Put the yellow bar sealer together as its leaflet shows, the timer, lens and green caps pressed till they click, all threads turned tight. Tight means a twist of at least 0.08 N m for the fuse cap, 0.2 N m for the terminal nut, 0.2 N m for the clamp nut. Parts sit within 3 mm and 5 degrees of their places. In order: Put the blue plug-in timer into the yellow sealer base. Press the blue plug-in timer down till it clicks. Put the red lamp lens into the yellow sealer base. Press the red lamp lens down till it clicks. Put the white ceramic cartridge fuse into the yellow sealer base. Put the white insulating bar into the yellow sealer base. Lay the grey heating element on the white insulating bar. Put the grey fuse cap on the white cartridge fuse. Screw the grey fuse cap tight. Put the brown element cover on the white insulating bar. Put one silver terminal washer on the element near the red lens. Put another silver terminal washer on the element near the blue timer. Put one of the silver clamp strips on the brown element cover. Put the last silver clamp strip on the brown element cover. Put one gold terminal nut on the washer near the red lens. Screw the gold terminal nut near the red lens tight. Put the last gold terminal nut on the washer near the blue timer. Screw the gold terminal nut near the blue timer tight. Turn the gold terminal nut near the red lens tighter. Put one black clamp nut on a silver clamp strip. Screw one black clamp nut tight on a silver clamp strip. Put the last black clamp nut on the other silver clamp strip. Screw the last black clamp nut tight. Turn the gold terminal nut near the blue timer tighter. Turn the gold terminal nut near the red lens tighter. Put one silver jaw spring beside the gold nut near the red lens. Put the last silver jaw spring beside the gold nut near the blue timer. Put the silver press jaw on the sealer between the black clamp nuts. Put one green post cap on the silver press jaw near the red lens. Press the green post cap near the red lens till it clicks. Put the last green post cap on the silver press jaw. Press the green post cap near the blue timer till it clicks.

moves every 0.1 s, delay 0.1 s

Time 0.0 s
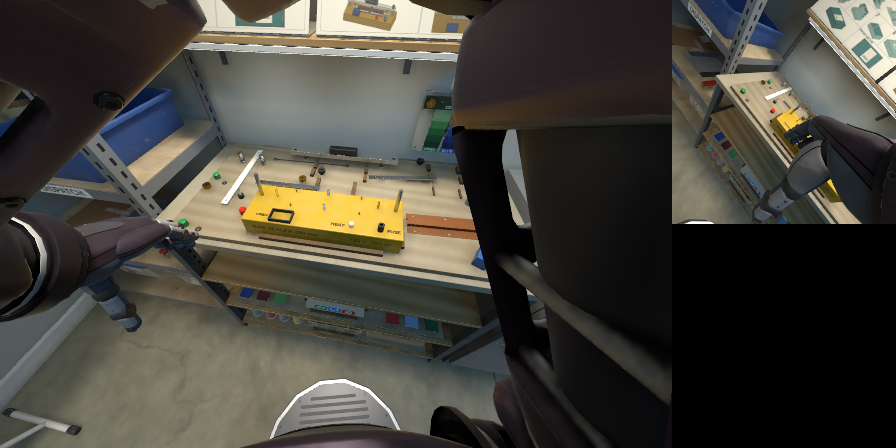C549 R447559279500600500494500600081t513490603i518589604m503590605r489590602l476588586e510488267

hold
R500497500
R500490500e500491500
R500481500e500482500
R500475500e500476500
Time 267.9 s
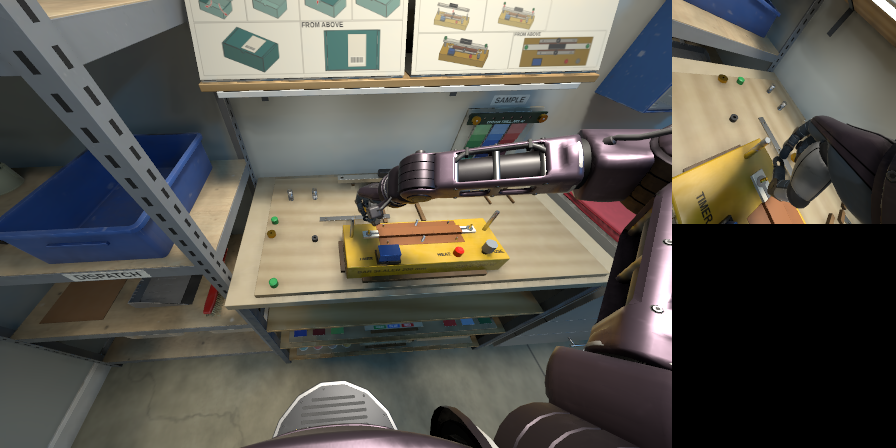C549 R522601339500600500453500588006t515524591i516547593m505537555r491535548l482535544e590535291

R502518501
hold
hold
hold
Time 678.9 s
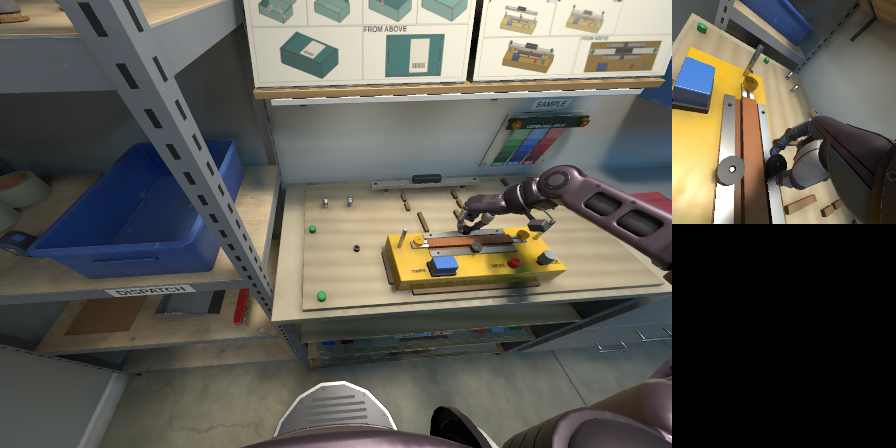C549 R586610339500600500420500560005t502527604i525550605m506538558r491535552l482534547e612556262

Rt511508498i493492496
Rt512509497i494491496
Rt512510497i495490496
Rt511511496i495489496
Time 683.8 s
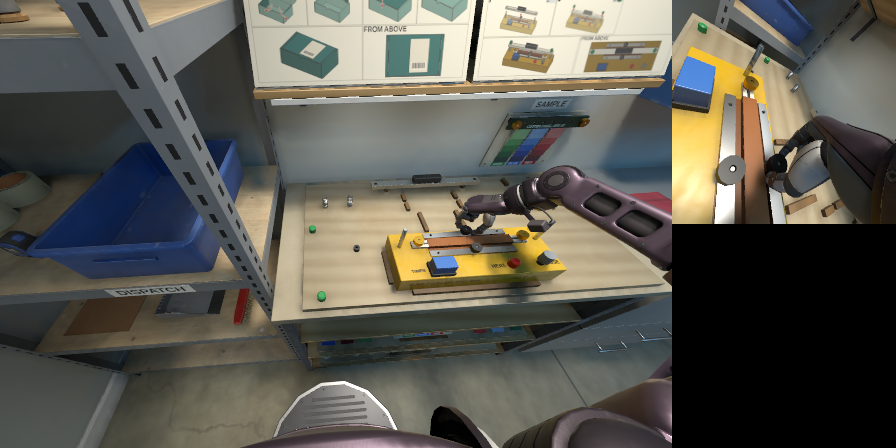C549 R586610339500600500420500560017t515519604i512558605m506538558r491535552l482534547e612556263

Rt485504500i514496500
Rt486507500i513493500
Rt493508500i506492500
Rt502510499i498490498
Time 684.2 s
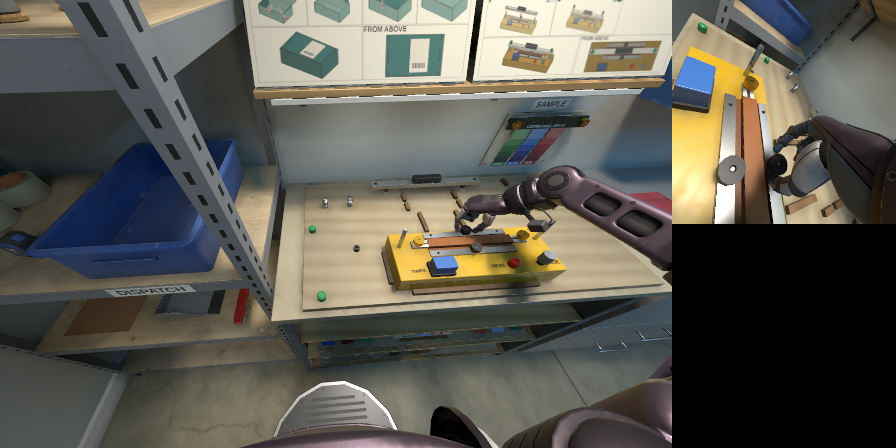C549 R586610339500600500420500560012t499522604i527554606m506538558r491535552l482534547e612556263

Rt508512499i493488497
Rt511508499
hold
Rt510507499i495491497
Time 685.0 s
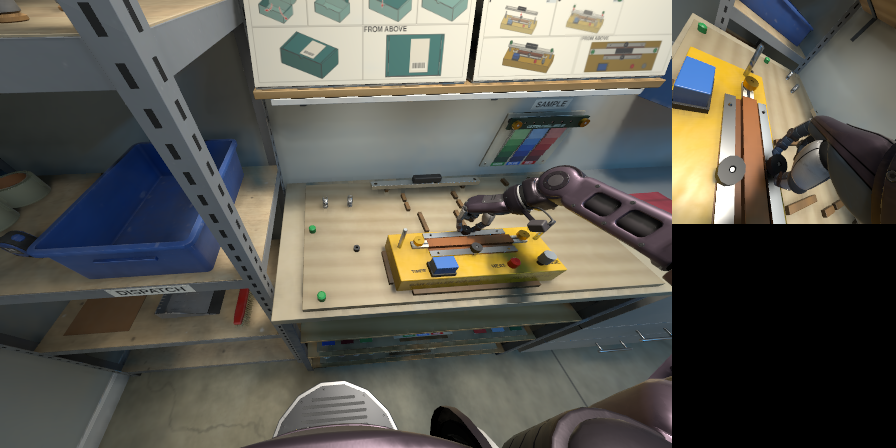C549 R586610339500600500420500559009t506524604i520553606m506538558r491535552l482534547e612556263

Ri495490496
Rt510512496
Rt505512497
Rt503507498i499493498
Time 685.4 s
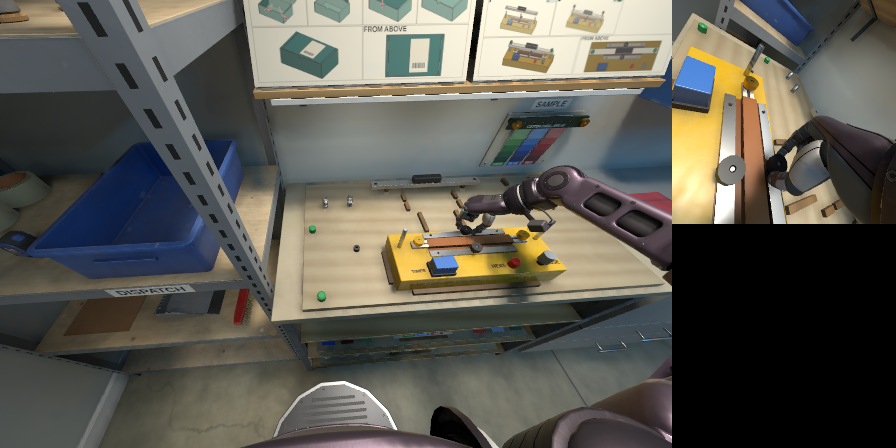C549 R586610339500600500420500559012t513522604i514555605m506538558r491535552l482534547e612556262

Rt502499499i498501499
Rt502495500i498505500
hold
hold
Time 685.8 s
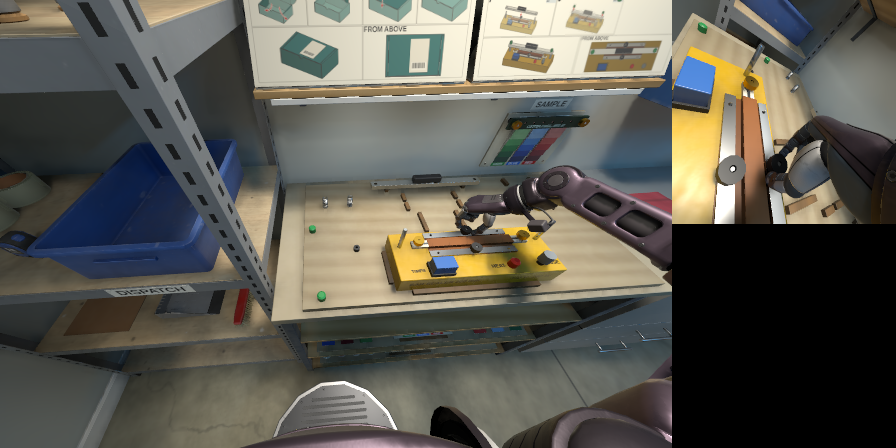C549 R586610339500600500420500560017t514519604i512558605m506538558r491535552l482534547e612556263

Rt500499500i501501500
Rt499500500
Rt499500500i499500500
Rt499500500i499501500m500499503r500500501l500499501
Rt499501500i500501500m499499504r500500502l500500501
Rt499501500i501498500m499499504r500499503l500499502
Rt499505500i501494500
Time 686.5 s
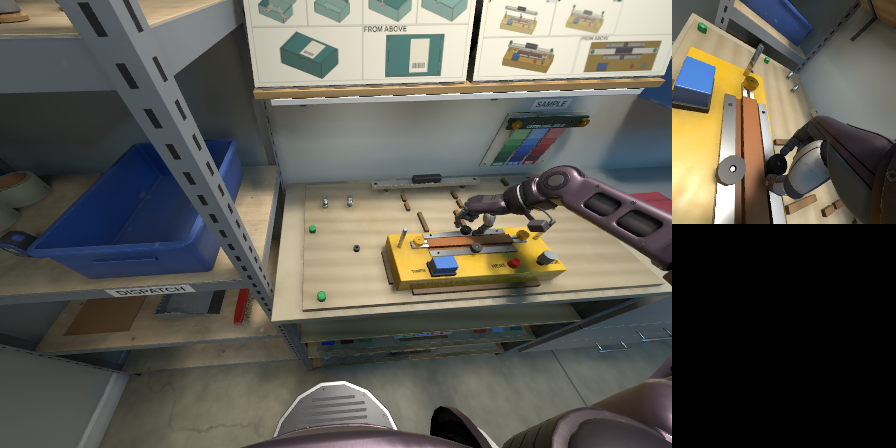C549 R586610339500600500420500560018t513518604i512560605m505537561r491535554l482534548e612556263

Ri500495500
Rt500504500i500495500
Rt500499500i500498500
Rt500504499i500494499
Rt500509498i501490497m500500498r500500498l501500498
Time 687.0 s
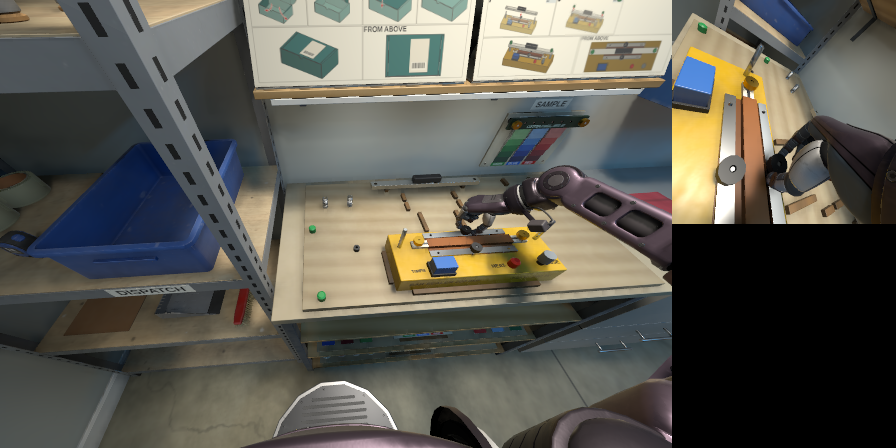C549 R586610339500600500420500560011t513522604i513554605m505537561r491534554l482533549e612556262

Rt501511498i502489497m500500497
Rt501511498i502489497r500500497
Rm500500497l500500498
Rt500511497r500500498
Rm500500497r500500498l500500498
hold
Rm500500497r500500498l501501498
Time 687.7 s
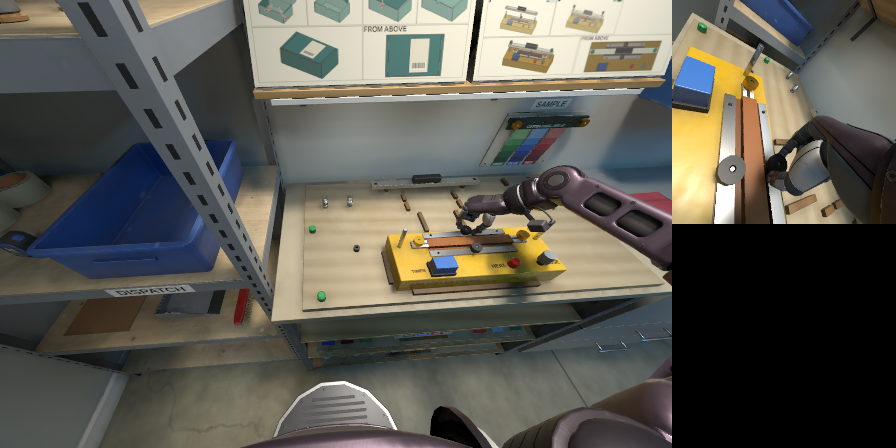C549 R586610339500600500420500560011t513523604i513555606m505537556r492534551l482534545e612556263

hold
Rm500500498r500501498l500501498
hold
Rm500501498r500501498
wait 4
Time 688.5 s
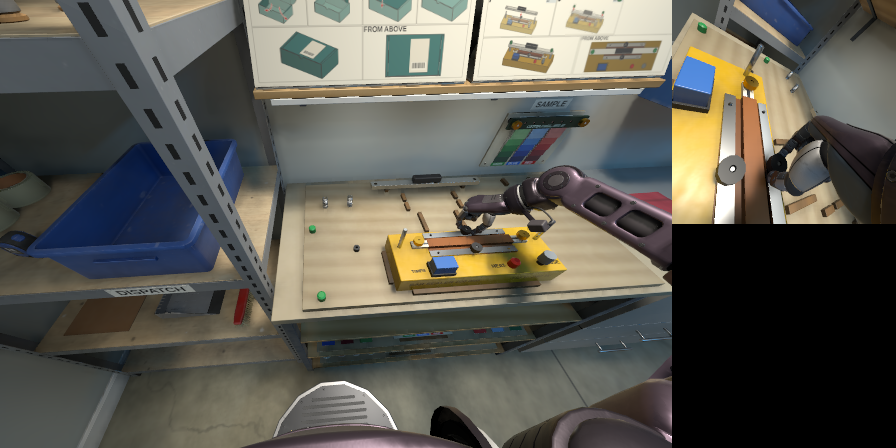C549 R586610339500600500420500560012t513522604i513555606m505538553r492535548l482535544e612556263

hold
Rt501509498i501491498m500500501r500500501
Rt500499500i500501500l500500501
Rt500495500i501505500m500500502r500499502l500500502
Rt495496500i504504500m500500502r500499502
Rt490499500i509501500m500500502l500499502
Rt487504500i513496500m500500502r500500502
Rt488507500i512493500
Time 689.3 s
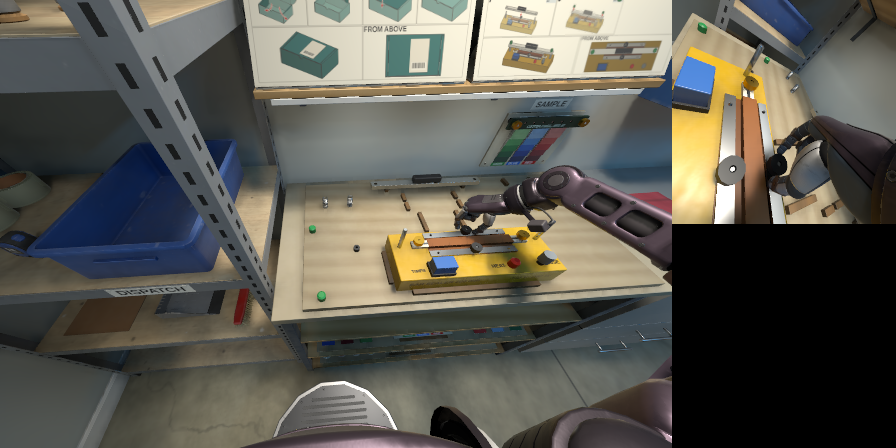C549 R586610339500600500420500560016t504520605i522558606m505538555r492534551l482534546e612556263

Rt495509500i505492499m500500502l501500501
Rt503511499i497490498r500500501
Rt509512499i493488497
Rt511508500r500500501l500500501
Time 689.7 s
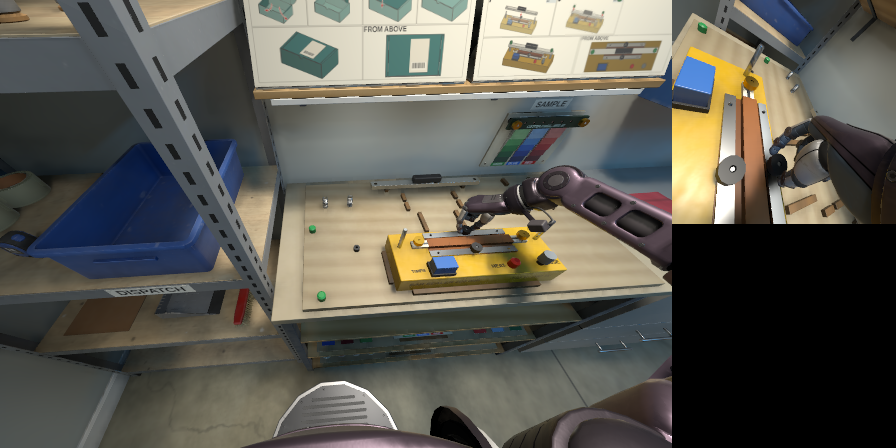C549 R586610339500600500420500560003t500528604i526550605m505538557r492534552l482534547e612556263

Rt510507499i495491497
Rt510507499i494492497
Rt510507498
Rt511508498i493492497m500500501
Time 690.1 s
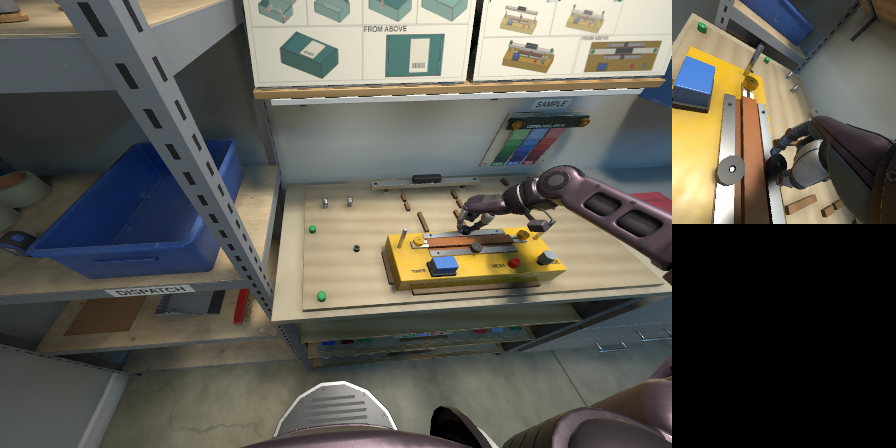C549 R586610339500600500420500560006t502526605i523551606m505538557r492534553l482534548e612556263

Rt512509497i494491496
Rt512510497i494491496
Rt511511496i495490496
Rt510512496
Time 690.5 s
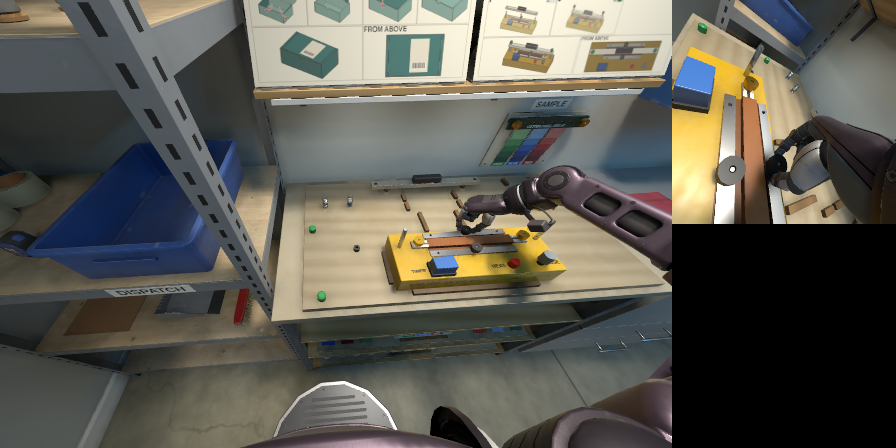C549 R586610339500600500420500559011t509523605i516554606m505538558r492534553l482534548e612556263

Rt505500500i496501500
Rt503498500i498503500r500500501
Rt502496500i499505500
Rt499497500i502503500
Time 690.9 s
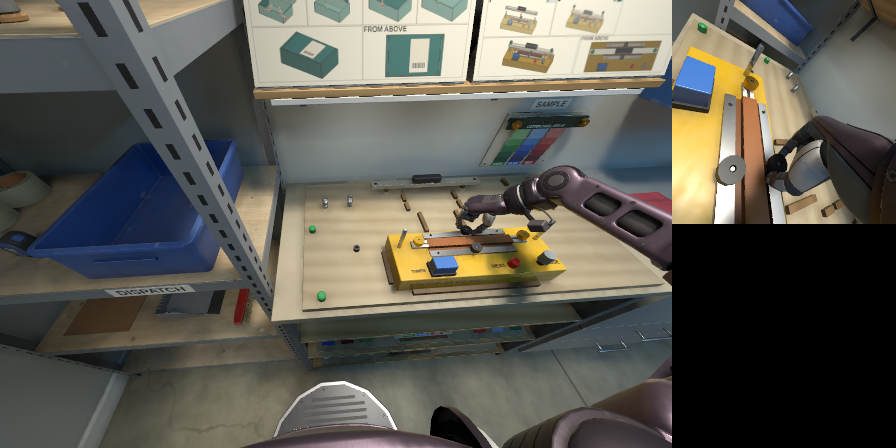C549 R586610339500600500420500560015t514520605i512557606m505538558r492534553l482534548e612556263

Rt492499500i507501500
Rt486503500i512497500
Rt485506500i513494500
Rt491508500i509493500
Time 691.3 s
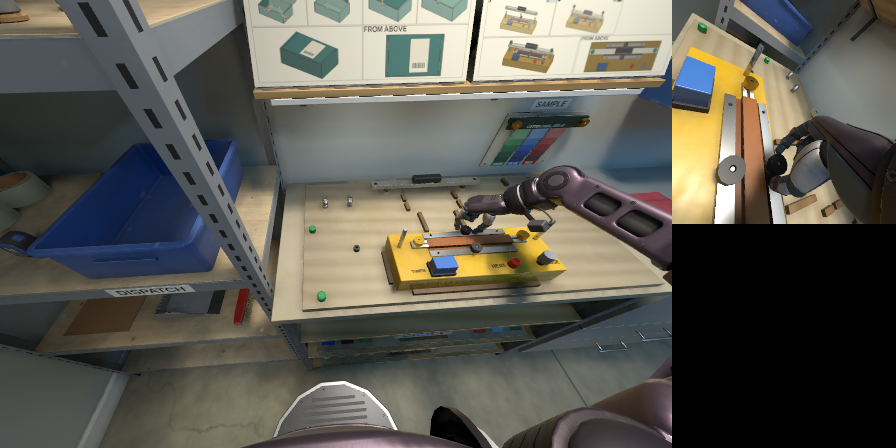C549 R586610339500600500420500560014t502521605i524556606m505538558r492534553l482534548e612556263

Rt500510500i501491499
Rt508512499i495488497
Rt510512498i493488496
Rt510507499i494491497
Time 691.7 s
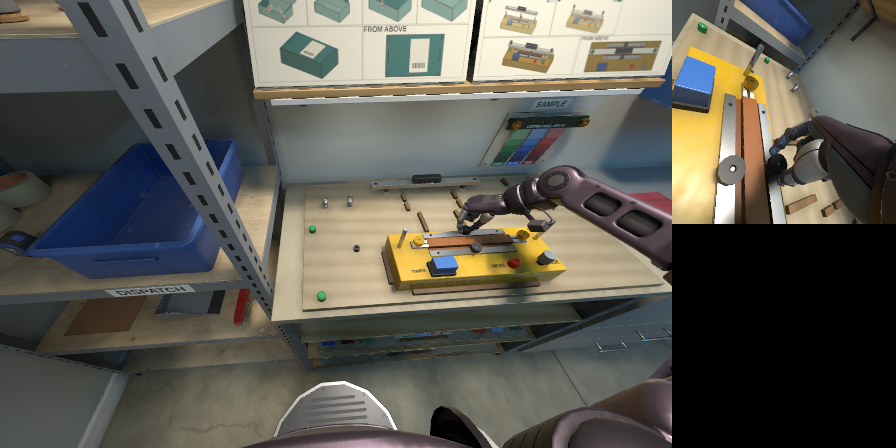C549 R586610339500600500420500560003t501528605i526549605m505538558r492534553l482534548e612556262

hold
Rt510507499i494492497
Rt511507498i493492496
Rt512508497i493492496
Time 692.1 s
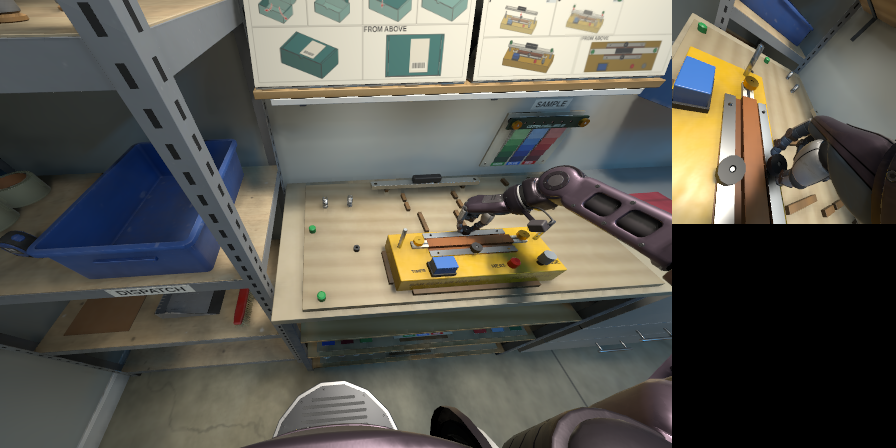C549 R586610339500600500420500560006t503526605i522551606m505538558r492534553l482534548e612556263

Rt512509497i493491496
Rt511511496
Rt510512496i496489496
Ri498488497
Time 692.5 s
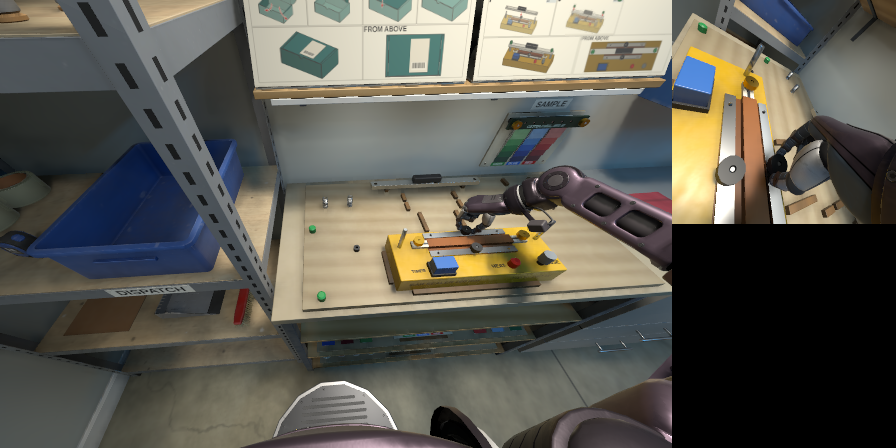C549 R586610339500600500420500559011t511522605i515554605m505538558r492534553l482534548e612556262

Rt504499500i498502500
Rt502496500i499505500
Rt500496500
Rt495497500i505503500
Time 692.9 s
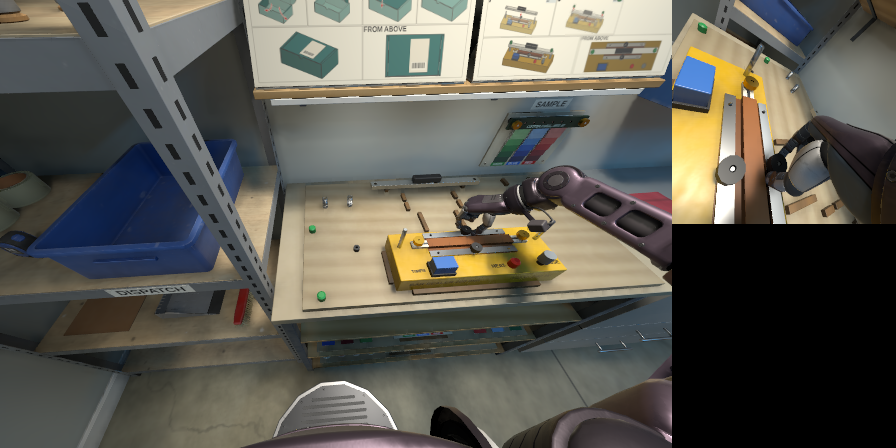C549 R586610339500600500420500560016t514519605i512558606m505538558r492534553l482534548e612556263

Rt488501500i511499500
Rt485505500i514494500
Rt488508500i511492500
Rt496509499i504491499
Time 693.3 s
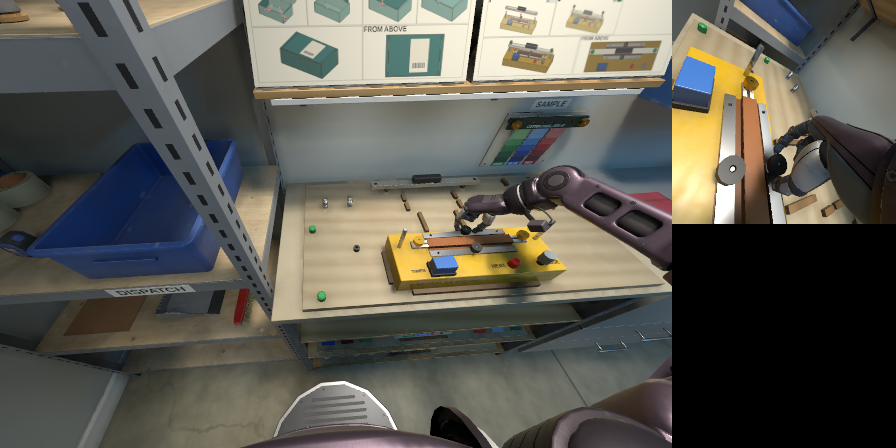C549 R586610339500600500420500560012t500522605i526554606m505538558r492534553l482534548e612556263

Rt505511499i497490498
Rt509512499i493488497
Rt510507500i493491498
Rt510507499i494491497
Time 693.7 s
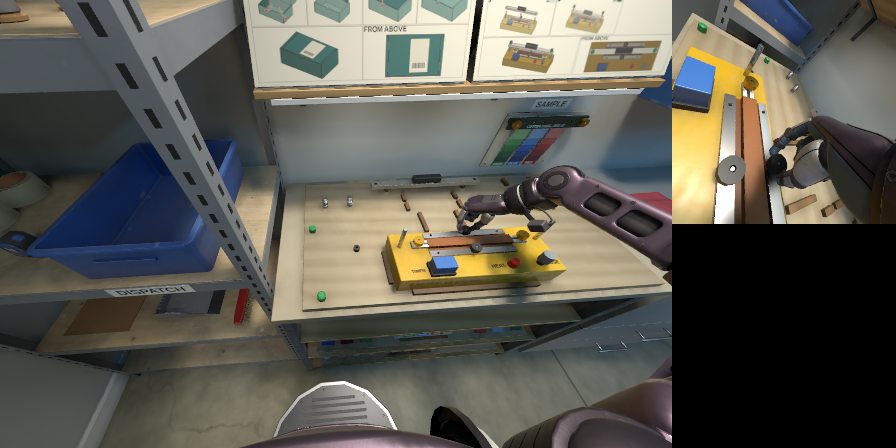C549 R586610339500600500420500560004t501527605i525550606m505538558r492534553l482534548e612556263

Ri494492497
Rt510508498i494492496
Rt511508498
Rt512509497i494491496
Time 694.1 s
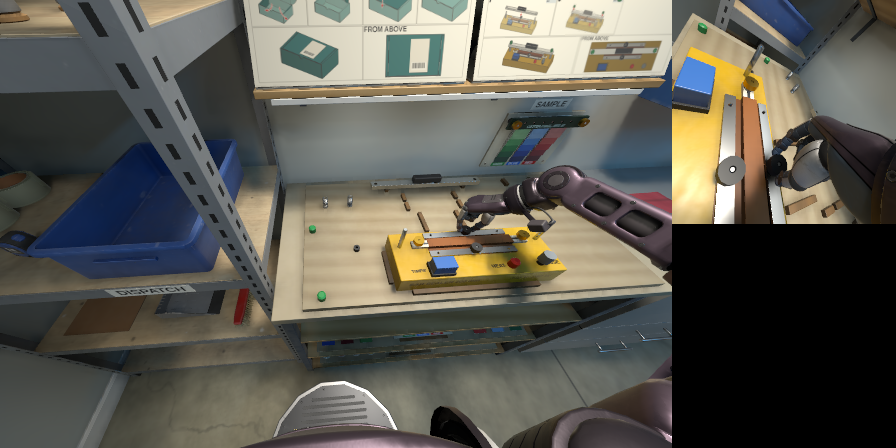C549 R586610339500600500420500559007t503525605i521552606m505538558r492534553l482534548e612556263

Rt512510497i494490496
Rt512511496
hold
Rt505511497i499489497
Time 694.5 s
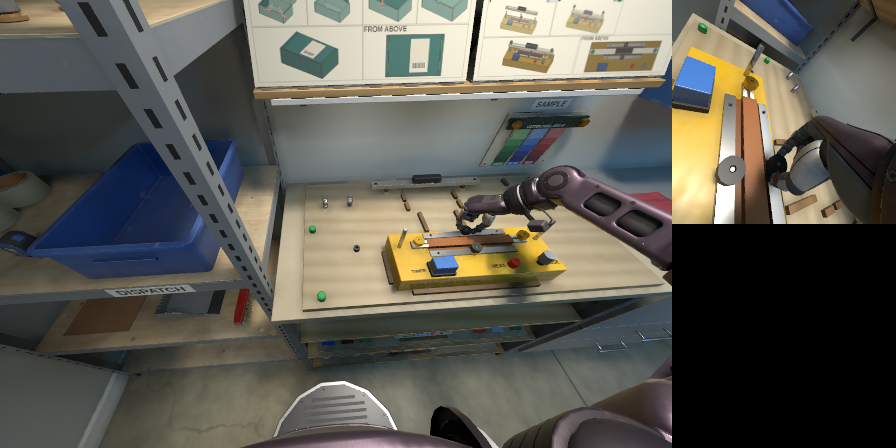C549 R586610339500600500420500559011t511523604i514554606m505538558r492534553l482534548e612556263

Rt503505499i499496499
Rt503497500i498503500
Rt504495500i499505500
Rt503496500
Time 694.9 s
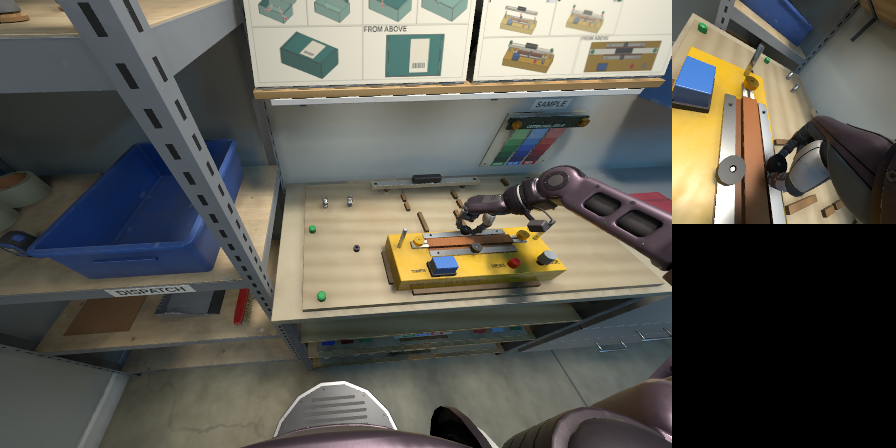C549 R586610339500600500420500559014t513520604i512557606m505538558r492534553l482534548e612556263

Rt500497500i500503500
Rt499499500i501501500
hold
Ri499500500m500500501
Rt500501500i500501500m500500502r500500502l500500501
Rt499501500l500499502
Rt499505500i500493500m500499503
Ri500493500m500499503
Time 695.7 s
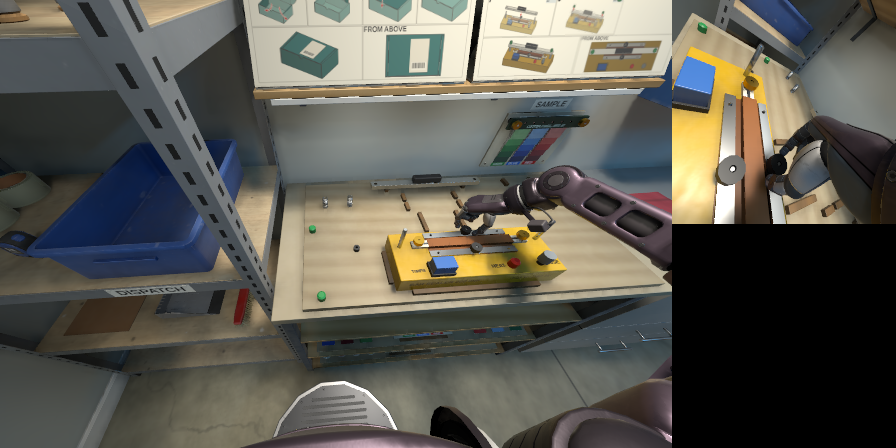C549 R586610339500600500420500560018t513519604i513560606m505538560r492534555l482533549e612556263

R498501500t500505500i500493499
Rt500502500i500497499
Rt501510497i502487496m500500499r500500499
Rt502523492i504477491m500500497r500500498l501501498
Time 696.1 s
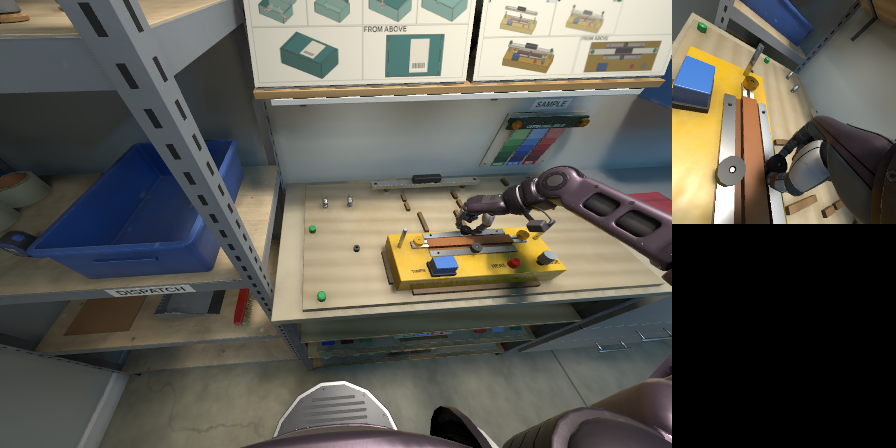C549 R586610340500600500420500560012t512521605i513554605m505537562r492534555l482533550e612556263

Rt504532486i507469484
Ri506470484m500500497r500500497
Ri505470484m500500497l500500498
R499499499i506470485r500500498
Rm500500497r500500498l500500498
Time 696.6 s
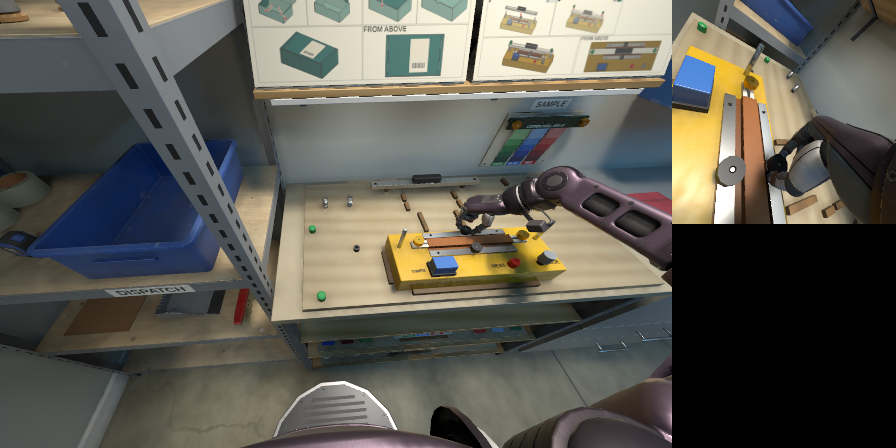C549 R586610340500600500420500560009t513523604i513553605m505537558r492534552l482533547e611556263

hold
R499499499500502500500m500500497r500500498l500500498
R499499499500506500500
R499499499500510500500m500500498r500500498l500501498
R499499499500512500500
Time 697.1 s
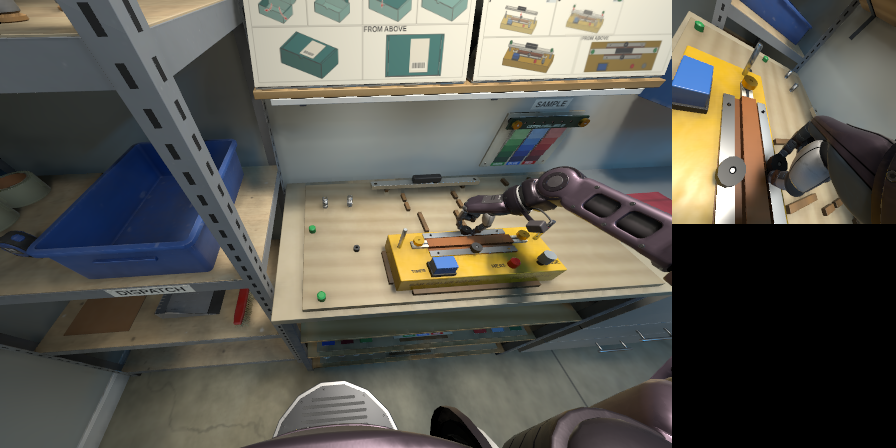C549 R586610339500600500423500563009t512523604i513553605m505537554r492534550l482534544e612556261

R499499500500513500500
R499499500500513500500m500501499r500501499l500501499
R499499500500513500500
R500499500500513500500t508531486
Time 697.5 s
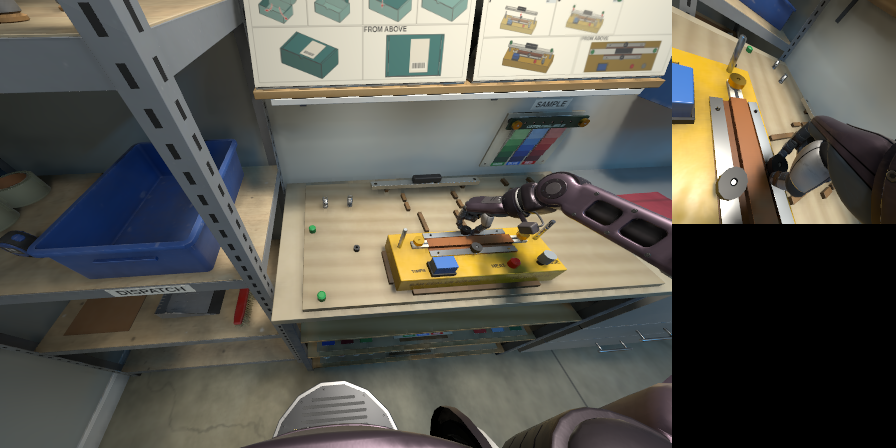C549 R586610339500600500435500576009t509523604i514553605m505537553r492534548l482535543e613555259

R500499500500513500500
R500499500500513499500t509531486r499501499
R500499499500513499500
R500499499500513500500
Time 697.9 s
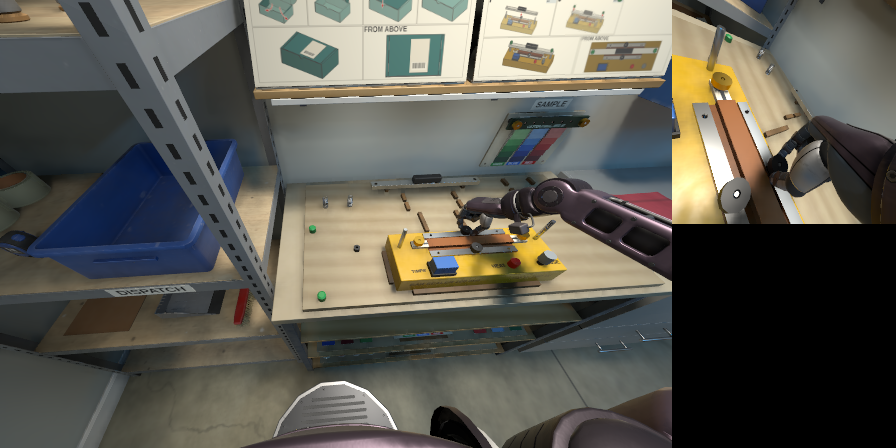C549 R586610340500600500449500586010t510523604i514553605m505538553r492535547l482535543e614555257

R500500500500513500500
R500500500500513500500
R499499499500513500500t510531486r500501500
R500499499500513500500
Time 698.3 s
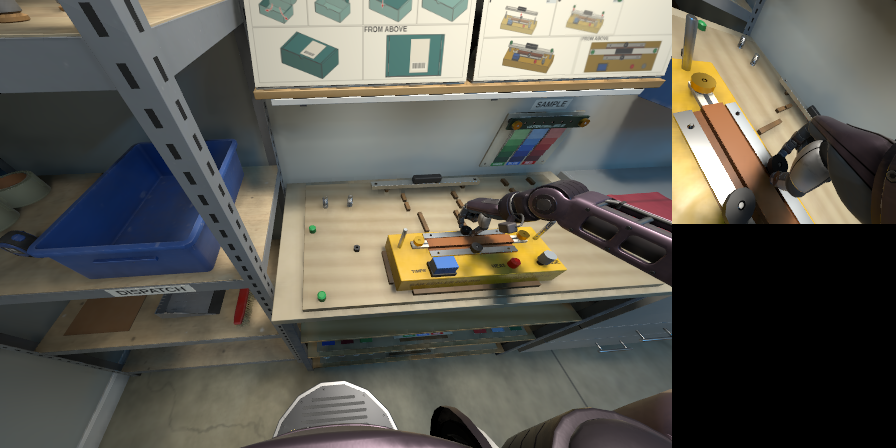C549 R586610340500600500465500593010t509523604i514553605m505538553r491535547l482535543e614555256

R500499499500513500500
R500499499500513499500
R499499499500512499500
R499499499500509500500
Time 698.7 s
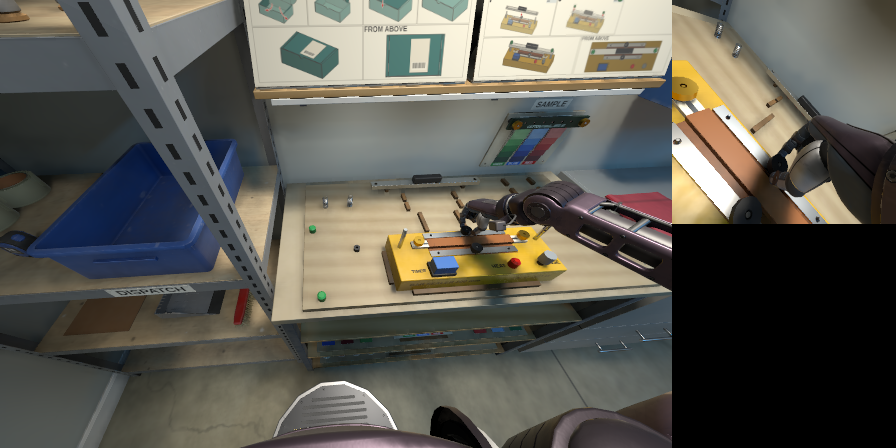C549 R586610339500600500481500598010t510523604i514553605m505538553r491536547l482535543e614554255

R499499499500506500500t511531486
R500499499500505500500
R500499499500505500500
R500499499500505500500
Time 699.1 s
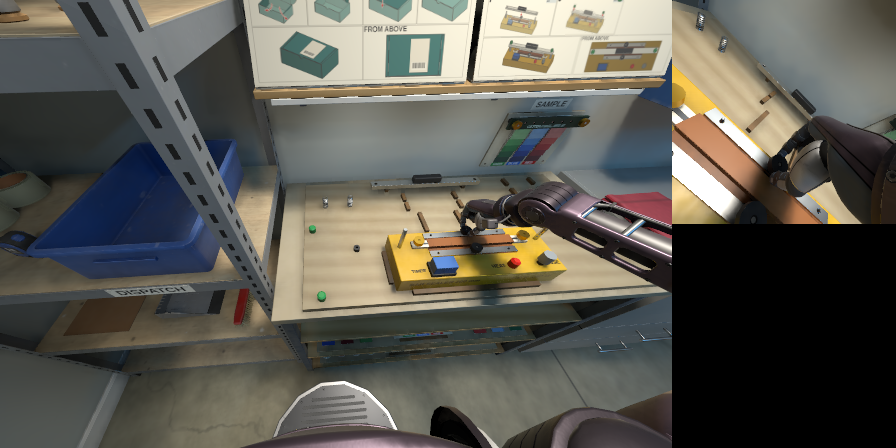C549 R586610339500600500489500599010t510523604i514553605m505538553r491536547l482535543e614555255

R499499499500505500500t512532485i505471485
R499499499500505499500
R499499499500504500500
R499499499500504500500
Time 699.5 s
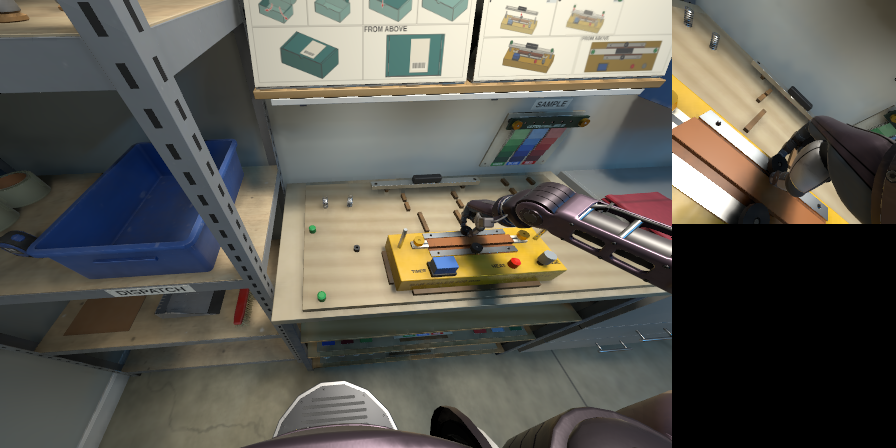C549 R586610339500600501495500600010t510523604i514553605m505538553r491536547l482535543e614555255

R500499499500505500500
R500499499500505499500t513532485
R499499499499505500500
R499499499499505500500
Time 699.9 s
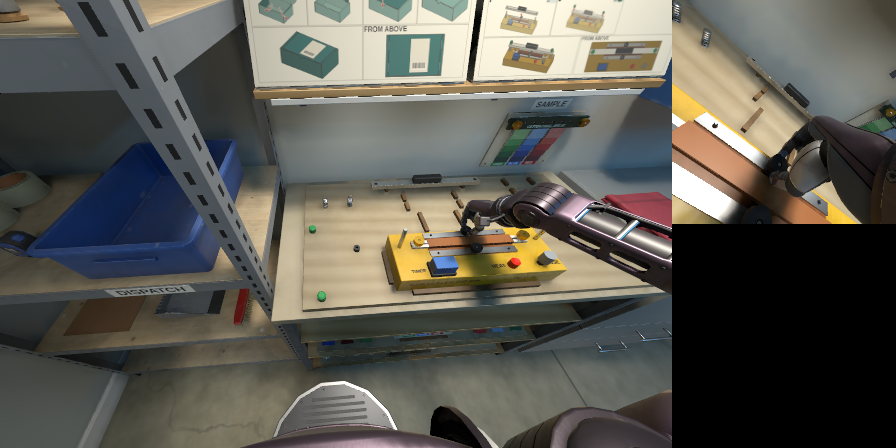C549 R586610339500600500501500600010t511523604i514553605m505538553r491536547l482535543e614555255

R499499499500505500500
R499499499500505500500
R499499499500505500500
R499499499500505500500
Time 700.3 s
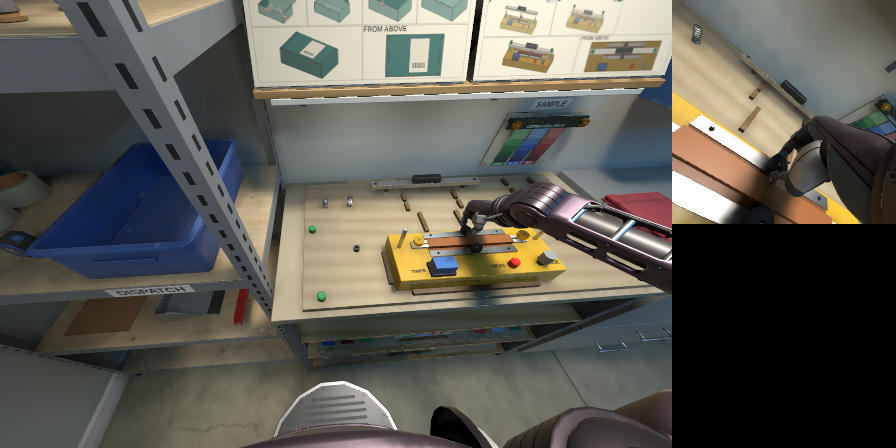C549 R586610340500600500506500600010t511523604i514553605m505538553r491536547l482535543e614555256

R499499499500505499500
R499499499500505499500
R499499499500500500500
hold
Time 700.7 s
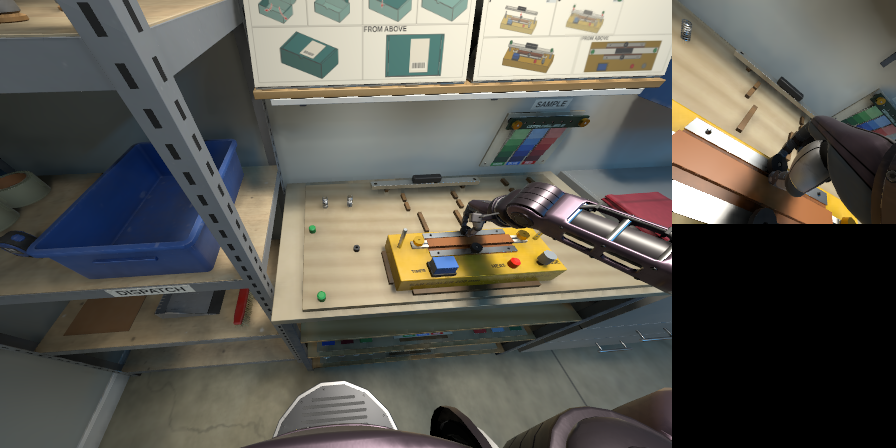C549 R586610339501600500512500599010t511523604i514553605m505538553r491536547l482535543e614555256

Rt513532485i505472486
hold
hold
Rt510528488i504475489
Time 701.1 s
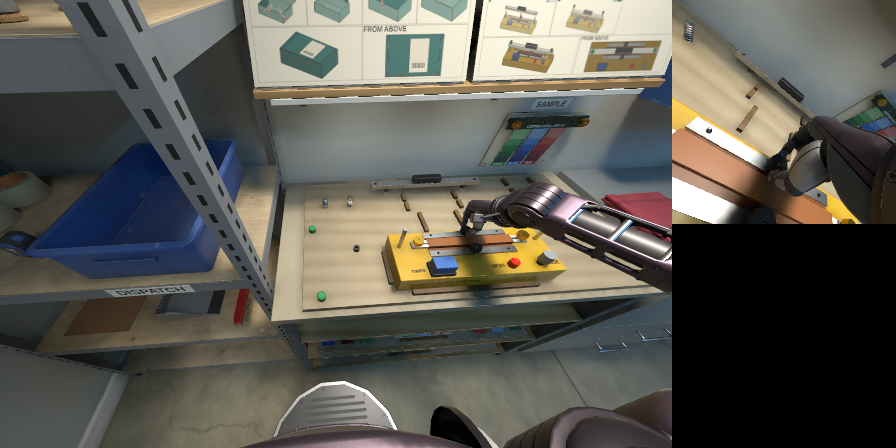C549 R586610339500600500509500600010t513523604i513553605m505538553r491536547l482535543e614555256

Rt505512497i501489497
Rt499499500i500501500
Rt500497500i500503500
Rt500495500i500504500
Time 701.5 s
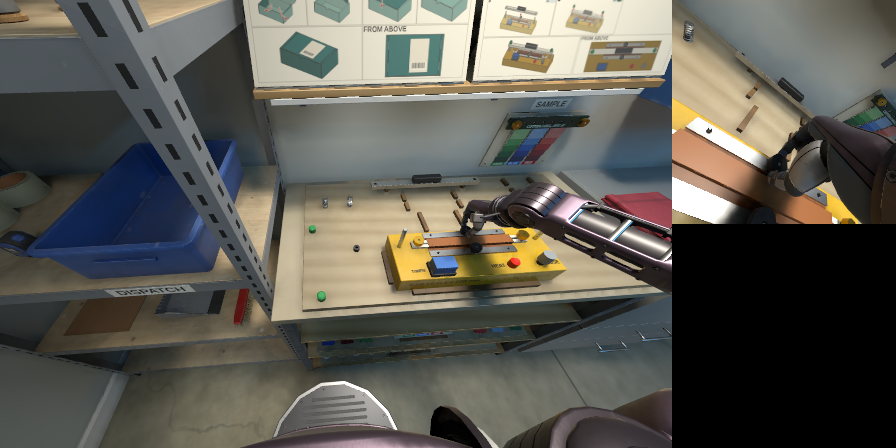C549 R586610339500600500509500600013t512521604i513555606m505538553r491536547l482535543e614555256

Rt501493500i500508500m500499503r500500501l500499503
Rt500495500m500500505r500498505l500499502
Rt500498500i499504499m500500505r500499504l501498505
Rm500500505l500499503
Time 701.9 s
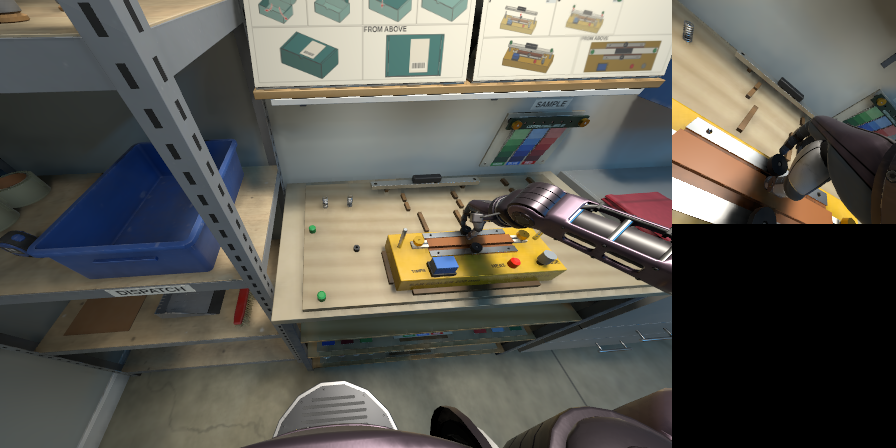C549 R586610339500600500510500600022t513515604i513562606m505537557r492534551l482534545e614555256

Rm500500504r500498503l500500503
Rt500501500m500499504r500498503l500500501
R499498500r500499503l500500501
R499496500l500500501
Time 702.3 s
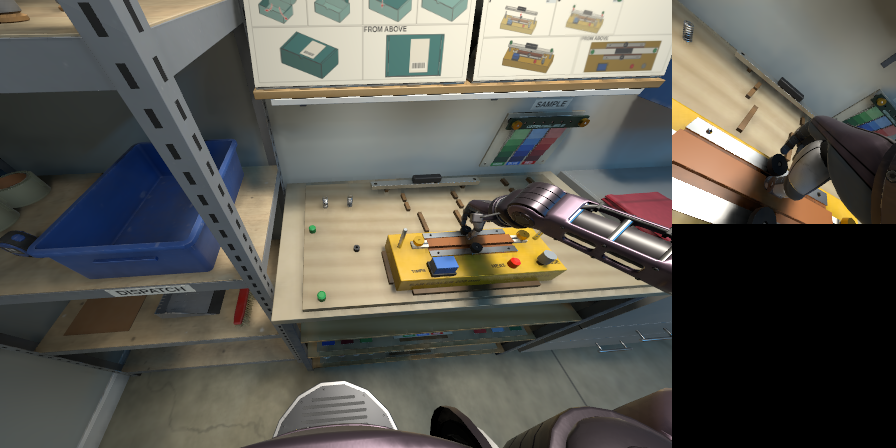C549 R586610339500600500510500600021t513516604i512562605m505536562r492533554l482534548e614555256

R499492500
R499490499r500501501
R499487499l501500501
R499485500
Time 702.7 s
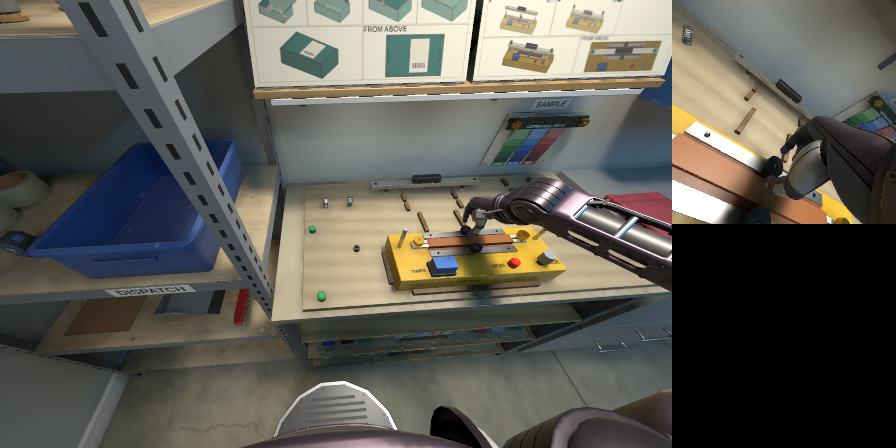C549 R586606339500600500510500600021t513516604i512562605m505536562r492534555l482534549e614554256

R499488500
Rl500499500
hold
Rl500499500
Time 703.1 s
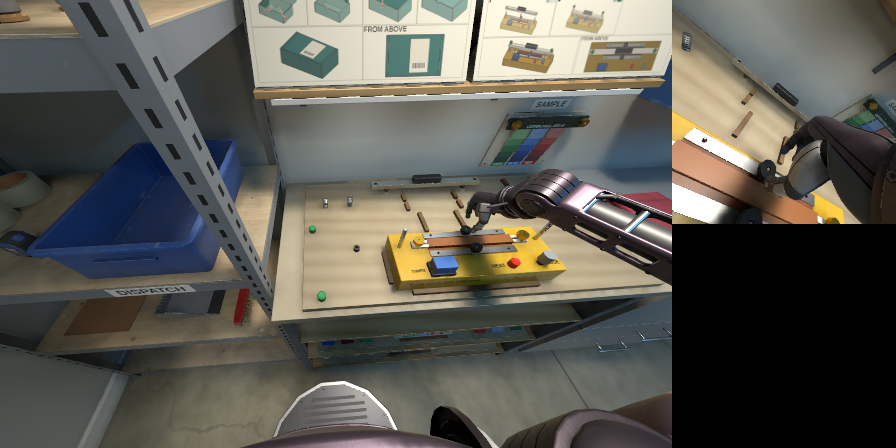C549 R586604340500600500510500600021t513516604i512562605m505536562r492534555l482533550e614554256

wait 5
R499500500
hold
hold
hold
R495498498500496500500t500503500i501498500
R490497497500492500500t501513497i502488498m500500499r500500498l500500499
R485496496500486500500t500507499i501494499m500501500r500500499l501500500
R481495495500483500500t499498501i499502501r500500501l500500501
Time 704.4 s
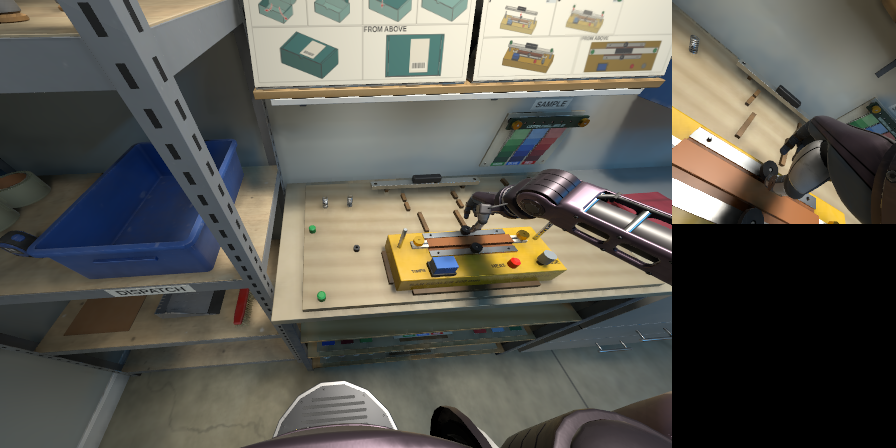C549 R584603339500600500503500600011t513523603i514556604m505536562r492534555l482533549e614554256

R479494494500480500500t499493502m500500501r500500501l500500501
R478494493500480500500i499505501
R478494493500480500500
R478494493500480500500
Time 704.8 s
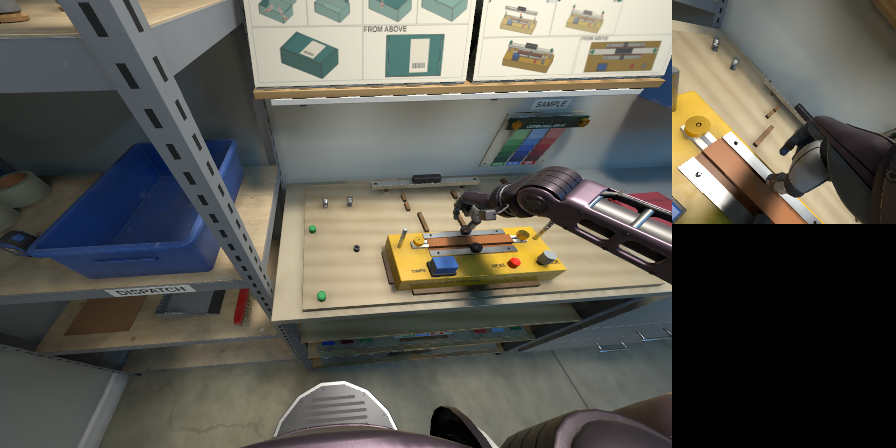C549 R576601337500600500476500597018t513518605i513561605m505537563r492534556l482533550e614553256

R479494494500480500500
R478494494500480500500
R478494494500480500500
R478494493500480500500
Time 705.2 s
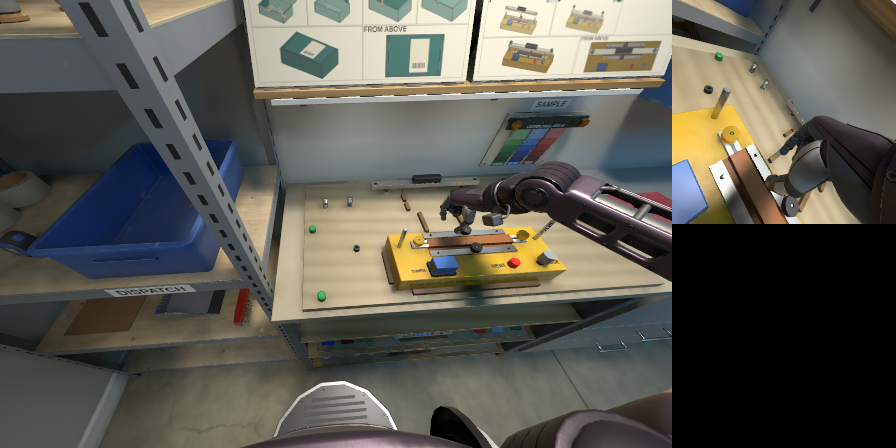C549 R568599335501600500451500587019t512518605i513561605m505537563r492534556l482533550e613553258

R478494493500480500500
R478494493500480500500
R478495494499480500500
R479496494499480501500
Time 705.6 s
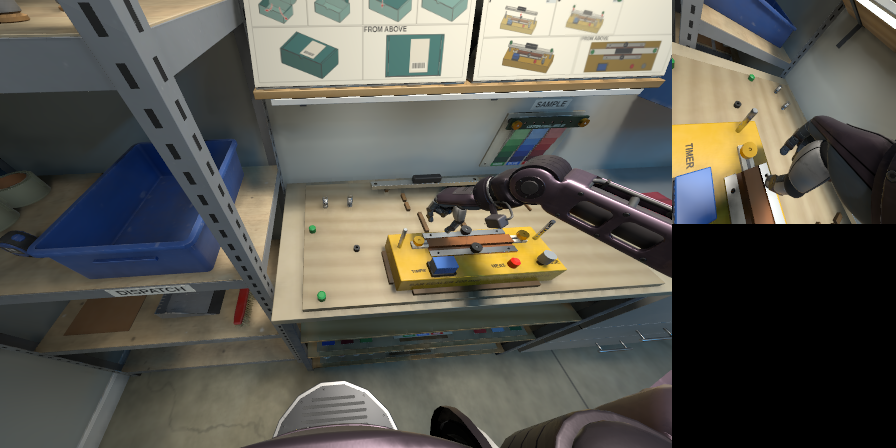C549 R560597332501600501429500571019t512518605i513561605m505537563r492534556l482533550e612554262

R482501495500483500500
R486507495500487500500
R491516496500492500500e498501505
R495521498
